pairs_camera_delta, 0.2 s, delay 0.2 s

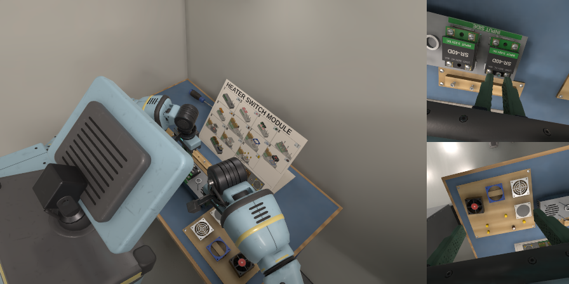R 23 210 786, -4 64 76, -64 -60 48, 110. L -104 45 1130, -6 63 78, -63 -62 46, 16. Base. Camera 973, 4 -64 -76

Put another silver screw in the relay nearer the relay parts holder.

R: position x=+0 y=+0 z=+0 | L: position x=+13 y=-42 z=+38 rotation rx=-0.9 ry=+1.2 rz=-1.0 grip=+10 | base forward=+0 left=+0 turn_left=+0.0
